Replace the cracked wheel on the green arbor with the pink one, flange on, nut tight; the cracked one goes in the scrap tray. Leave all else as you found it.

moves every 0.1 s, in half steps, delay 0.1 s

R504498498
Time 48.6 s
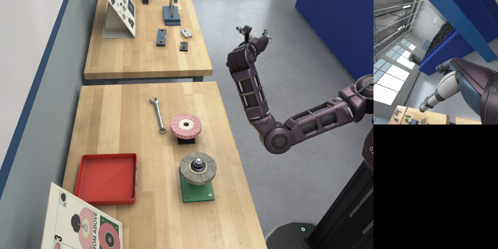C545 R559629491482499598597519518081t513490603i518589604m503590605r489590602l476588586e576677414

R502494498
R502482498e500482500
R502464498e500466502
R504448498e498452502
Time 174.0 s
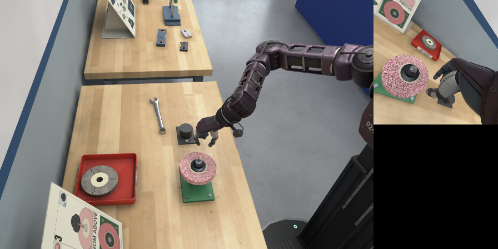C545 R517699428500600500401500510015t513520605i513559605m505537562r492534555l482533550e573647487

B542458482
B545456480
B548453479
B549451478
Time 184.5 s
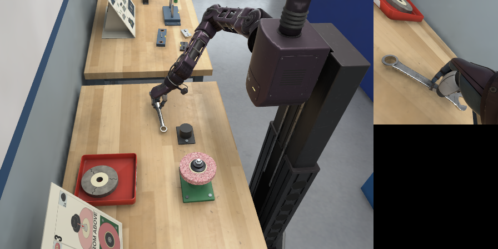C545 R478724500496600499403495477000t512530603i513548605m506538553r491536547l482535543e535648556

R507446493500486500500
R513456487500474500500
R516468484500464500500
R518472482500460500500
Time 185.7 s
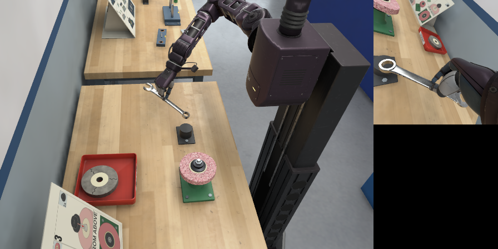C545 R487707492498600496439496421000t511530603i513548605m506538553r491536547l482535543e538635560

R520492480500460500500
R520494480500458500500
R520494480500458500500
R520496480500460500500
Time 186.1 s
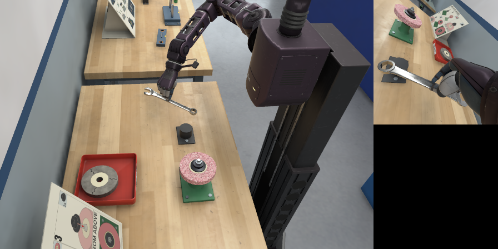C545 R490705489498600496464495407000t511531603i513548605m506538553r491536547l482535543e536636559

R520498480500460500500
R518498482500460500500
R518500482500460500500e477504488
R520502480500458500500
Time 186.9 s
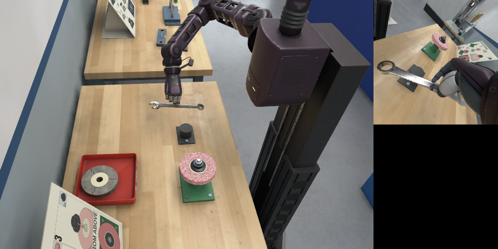C545 R498706482501600496520496402000t510531603i513548605m506538553r491536547l482535543e527640554

R520510482500460500500
R520512480500460500500
R520514480500460500500
R520516482502460500500
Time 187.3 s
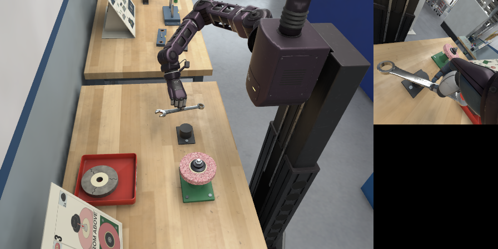C545 R502709478502600496547495412000t510531603i513548605m506538553r491536547l482535543e521643549

R518518482502462500500
R518518482500462500500
R516518484500466500500e473512475
R515518484500470500500
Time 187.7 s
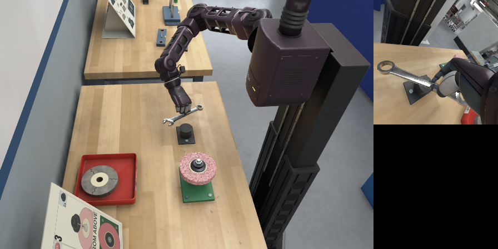C545 R506713475503600497569496428000t510531603i513548605m506538553r491536547l482535543e516647544

R515518486500474500500
R513518489500478500500
R509514491500482502500
R507510493500486502500
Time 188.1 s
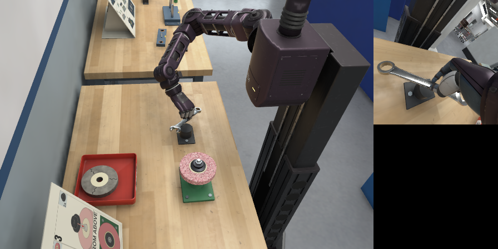C545 R508717473504600497580495441000t510531603i513548605m506538553r491536547l482535543e512650540

R506504495
hold
hold
hold
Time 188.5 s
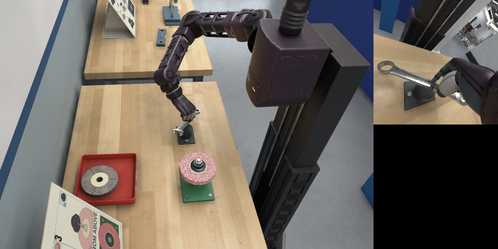C545 R509718472503600498583496444000t510531603i513548605m506538553r491536547l482535543e512650539

hold
hold
R502500500
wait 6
R502500496506500497500
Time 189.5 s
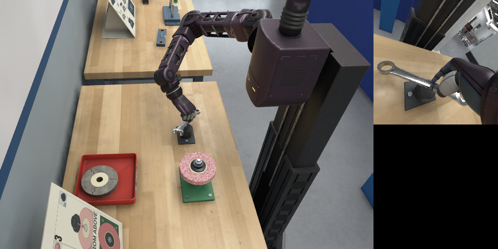C545 R509718472503600498583496444000t510531603i513548605m506538553r491536547l482535543e512651539

R502502496510500495500
R500504496512500495500
R500504496510500497500
R502504496510500497500
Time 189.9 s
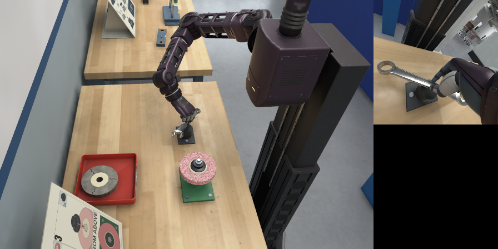C545 R509719472506600504583497444000t510531603i513548605m506538553r491536547l482535543e510651536

R502504496512500495500
R502504496512500495500e484498482
R500504496512500495500
R500504496512500497500e482492482
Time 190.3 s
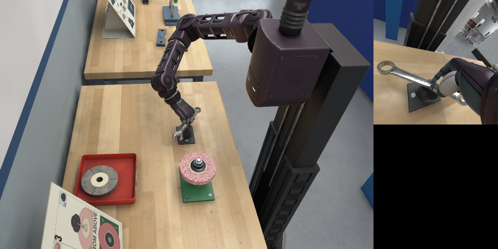C545 R509720472510599512583499444000t510531603i513548605m506538553r491536547l482535543e507651533

R502504496512500497500
R502504496510500497500e482490482
R502506496508500495500
R500510496506500497500e486492485
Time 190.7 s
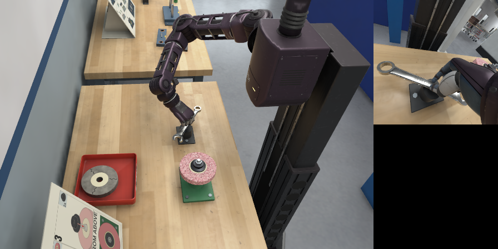C545 R509721472513597519583500444000t510531603i513548605m506538553r491536547l482535543e504650529

R502514498t506527486e491496489
Rt505520491i504481490m500500501r500500501l500499501
Rt503503499i501497498m500499505r500499503l500499502
R502500498t502490501i499509500m500499506r500499505l500499504
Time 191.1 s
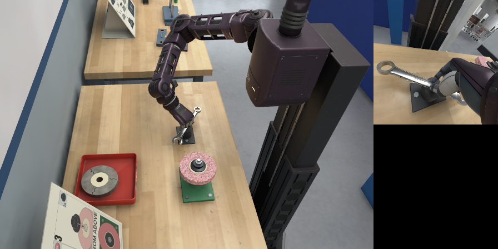C545 R509723472513597520583501444000t511530603i514548604m506537555r491535548l481535544e502650528

Rt502488501i499511501m500500504r500499504l501498505
Ri499511501
Rt500496501i499504501m499500502r500500502
Ri500501500l500500501
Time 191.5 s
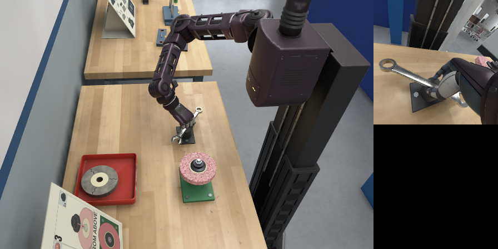C545 R509723472513597520583501444016t512519605i512559605m505537560r491534553l482533549e502650528

Rt500501500r500500502l500500501
Rm500500502
hold
Rr500500501
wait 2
R502496498
R502484498e500484500
R502468500e500468500
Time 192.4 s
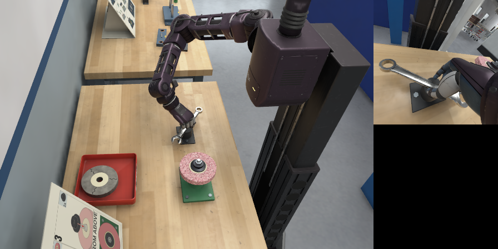C545 R509722472513597520583501444015t513520604i513559605m505537562r492534555l482533550e502649528

R502452500e500454502
R502442498e500450504
R502448498e500452502
R500452498e500454500
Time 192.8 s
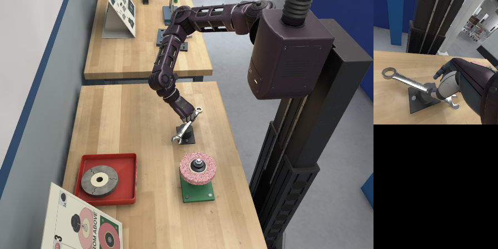C545 R509712472513597520583501444015t513520604i513559605m505537562r492534555l482533550e502639528

R500456498e500456500
R502458498e500458500
R502460498e500458500
R502460498e500458500
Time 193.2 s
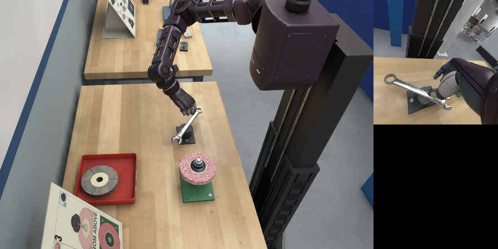C545 R509703472513597520583501444015t513520604i513559605m505537562r492534555l482533550e502630528

R502466498e500462498
R502480500e502474498
hold
R502498498
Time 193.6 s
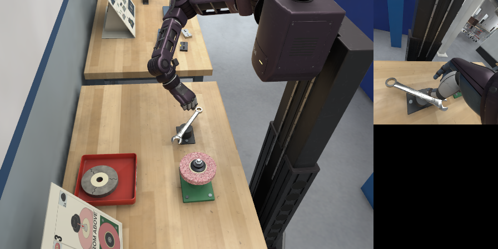C545 R509699472513597520583501444015t513520604i513559605m505537562r492534555l482533550e502625527

hold
hold
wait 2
Rt500495501i500506501m500501504r500499502
Rt500485502i500515502m499505522r500497513l501498507
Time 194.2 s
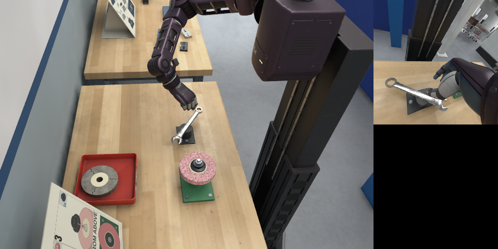C545 R509699472513597520583501444017t512519605i513561605m505537563r492534556l482533550e502625527

Rt500476500i502523500m498526538r498513537l500503526
Rt500476498i504519499m498546536r498545544l497527539
Rt500483497i505514497m500542519r498557529l494552528
Ri503507498m501527504l493549508
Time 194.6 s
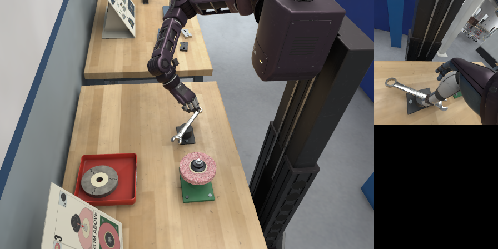C545 R509699472513597520583501444077t512492604i516586605m503577606r489572604l479558592e502625527

Rm500512499r500516498l498525497
Rr500505499l500509496
R507502505502500502500t500508501i500493500m500491500r500494499l501489503
R523508526507498513500t500512501i500490500m500487500r500489500l500490504
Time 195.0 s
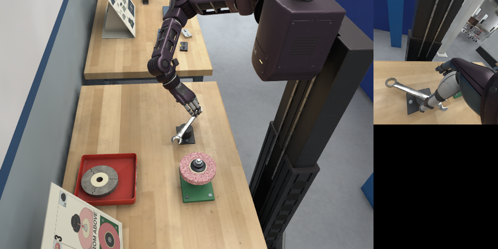C545 R509699472513597520583501444081t512491604i517584606m503586605r489587602l477582589e502625528

R541518550515496525500t500515501i500490500m500488500r500489500l500491503
R560526576520492538500t500512500i500490499m500488500r500488500l500487501
R574532591523492546500t500512500i500489500m500488500r500489500l500487500
R580534596523492548500t500513500i500489500m500488500r500489500l500490499
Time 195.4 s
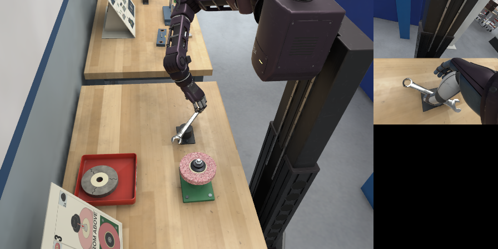C545 R519704487489594533582528449048t512508605i517569605m503569605r489571602l477564592e510623538

R578532593523492548500t500511500i500488500m500488500r500488500
R569530585521492544500t500510500i500489500m500490500r500488500l500495500
R560528576518492540500t500505500i500494500m500495500r500494500
R549524563514494535500t500504500i500496500m500497500r500496500
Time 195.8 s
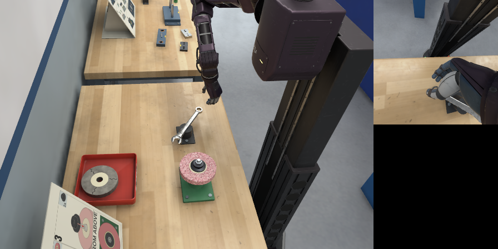C545 R532710505460580544571557459023t512521605i517556605m503556605r489557602l477557592e523626548

R537518548511494529500t500501500m500499500
R521508526t501507498i500495499m500497499
R507502507t500502500i500499500m500499500
Ri500501500
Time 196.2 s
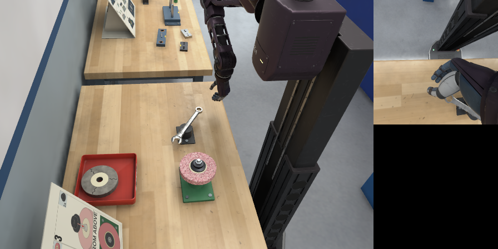C545 R537712512449573546564568464015t513525604i517552605m503554605r489556602l477557592e529628551

hold
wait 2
R500500498
R498502498
hold
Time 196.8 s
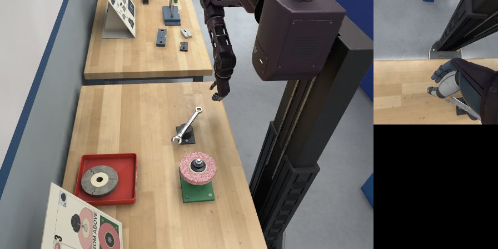C545 R537712512449573546564568464018t512524605i517554605m503554605r489556602l477557592e529628551

hold
hold
B500502500
B501509503
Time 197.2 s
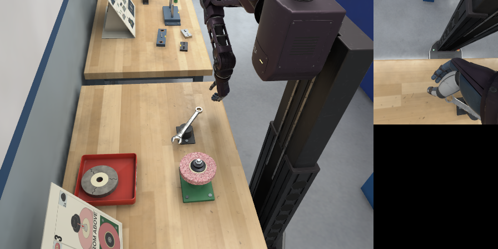C545 R537712512449573546564568464018t512524605i517554605m503554605r489556602l477557592e529628550

B502521507
B504535511
B505546514
B506555517
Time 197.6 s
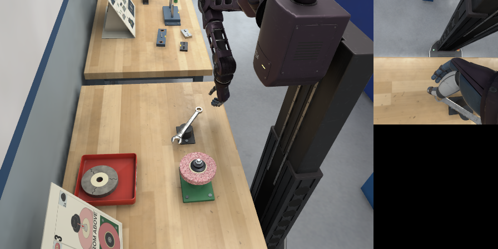C545 R535712497448573545565568466018t512524605i517554605m503554605r489556602l477557592e526628535

B506561519
B506563520
B506562519
B505557518
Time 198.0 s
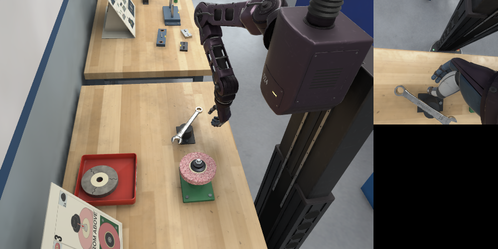C545 R534712467445573542567568470018t512524605i517554605m503554605r489556602l477556592e523628505

B505551516
B504540513
B503528508
B502515504
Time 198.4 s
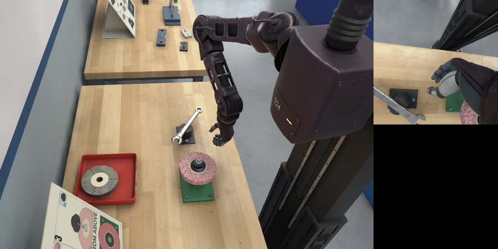C545 R534712446444572540568568472018t512524605i517554605m503554605r489556602l477556592e521628485

hold
hold
hold
hold
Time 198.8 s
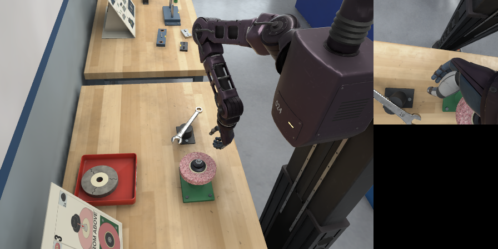C545 R534713447444573539568568472018t512524605i517554605m503554605r489556602l477556592e521628484

hold
hold
hold
hold
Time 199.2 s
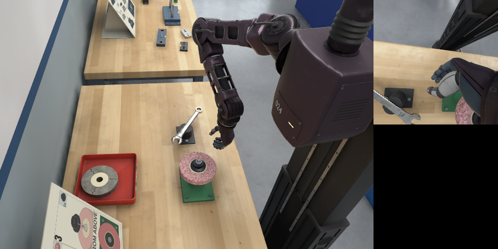C545 R534712446444573540568568472018t512524605i517554605m503554605r489556602l477556592e521628483

R497510524506498514500
R493522552511496530500e539510523
R490534582517494544500e561518530
R489540602519492555500e565520528
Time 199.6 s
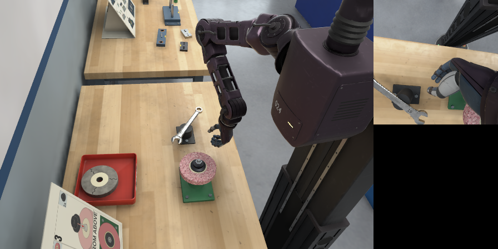C545 R532716456431559543555580479018t512524605i517554605m503554605r489556602l477556592e528630487

R487542604519490557500e564526520
R485540600517490554500e562530512
R488534584515492546500e554530505
R490526570513492538500e546530499
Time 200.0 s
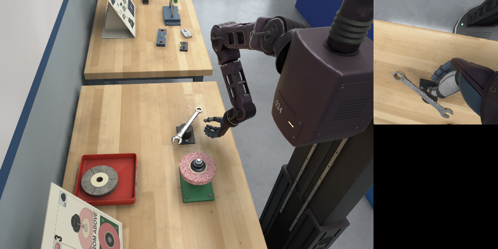C545 R528723476413525543523597492018t512524605i517554605m503554605r489556602l477556592e539636489

R493522554509494530500e540528497
R495516542505496524500e532522497
R497510522e518512498
R498502508502500504500
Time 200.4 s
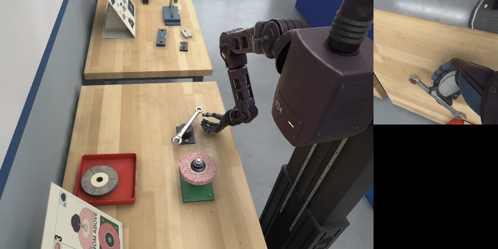C545 R527726485409507541506600497018t512524605i517554605m503554605r489556602l477556592e546640488

R498500498
hold
hold
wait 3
R486500502500506500500
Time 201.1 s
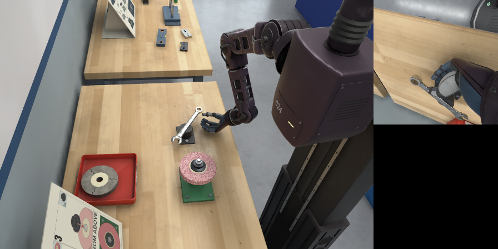C545 R527726485409507541506600497018t512524605i517554605m503554605r489556602l477556592e546640488

R472502505500512500500e502496502
R464502509502510500500e502494504
R466500513502506500500
R468500513
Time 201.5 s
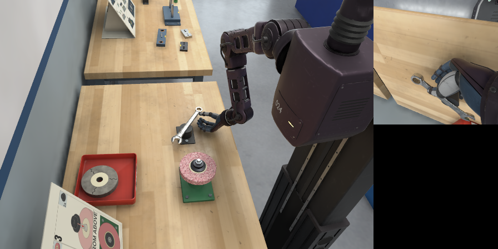C545 R522727487412507546506600497018t512524605i517554605m503554605r489556602l477556592e546640489

R474498511
R484498506
hold
hold
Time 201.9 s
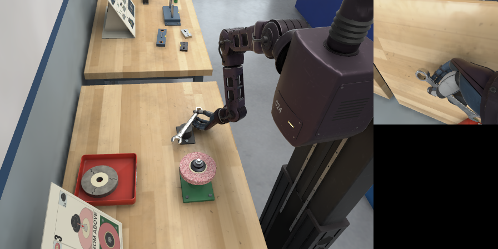C545 R517726489412506547506600497018t512524605i517554605m503554605r489556602l477556592e544638489

Rt500506500i500495500m500495500r500494500l500495500
hold
Rt500506500i500495500m500495500r500494500l500495500
Rt500505500i500495500m500495500r500494500l500495500
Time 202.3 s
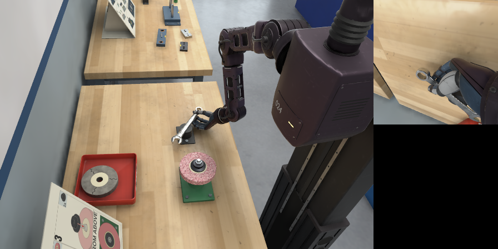C545 R518726489412507547506600497008t513529605i517550605m503550605r489550603l476552592e544638489

Rt500505500i500495500m500495500r500494500l500495500
Rt500506500i500494500m500494500r500494499l501495500
Rt501507498i500496499m500498499r500497499l501494500
Rt502520491i499491496m500496497r501496498
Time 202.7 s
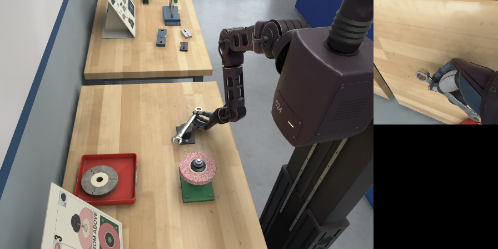C545 R518726489412507547506600497002t512531606i518545606m503546606r489546603l477545592e544639489

Rt504531483i499486492m501493495r501494498l500498499
Rt505534480i499484491m501491495r501494497l501498499
Rt505533481i499483491m501490495
Rt504532482i499482491r501493497
